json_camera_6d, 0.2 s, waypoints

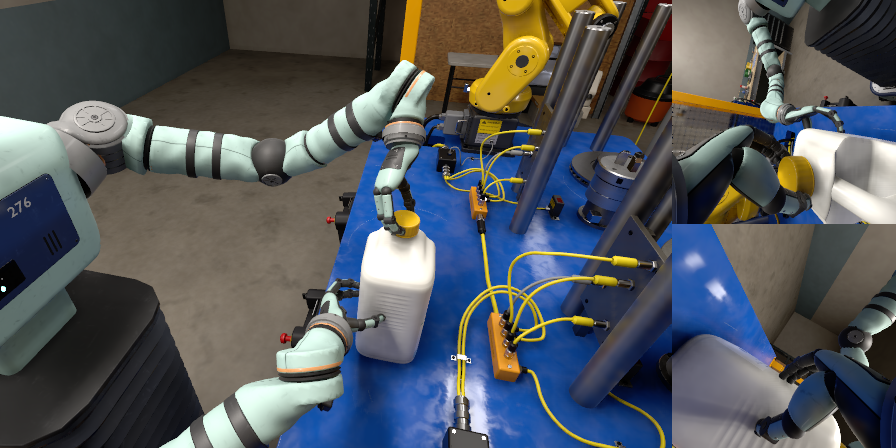R 51 134 624, 79 -3 61, -54 -52 67, 56, tips 13 5 104, 18 71 105, 4 76 105. L 104 -4 587, 34 87 37, 56 -50 66, 41, tips 13 -7 104, 18 -61 105, 4 -61 105. Camera 1521, 2 -79 -61
{"right": {"position": [0.051, 0.134, 0.624], "rotation": [-0.297, 0.857, 0.422, -0.539, -0.515, 0.666], "gripper": 0.056, "thumb": [0.013, 0.005, 0.104], "index": [0.018, 0.071, 0.105], "middle": [0.004, 0.076, 0.105]}, "left": {"position": [0.104, -0.004, 0.587], "rotation": [-0.757, 0.013, 0.654, 0.561, -0.500, 0.660], "gripper": 0.041, "thumb": [0.013, -0.007, 0.104], "index": [0.018, -0.061, 0.105], "middle": [0.004, -0.061, 0.105]}}

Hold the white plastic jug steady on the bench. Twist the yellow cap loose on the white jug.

{"right": {"position": [0.052, 0.134, 0.625], "rotation": [-0.298, 0.856, 0.422, -0.537, -0.516, 0.667], "gripper": 0.041, "thumb": [0.013, 0.012, 0.104], "index": [0.018, 0.068, 0.105], "middle": [0.004, 0.071, 0.105]}, "left": {"position": [0.105, -0.005, 0.589], "rotation": [-0.766, 0.020, 0.643, 0.547, -0.505, 0.668], "gripper": 0.025, "thumb": [0.016, -0.043, 0.096], "index": [0.017, -0.039, 0.098], "middle": [0.004, -0.050, 0.101]}}
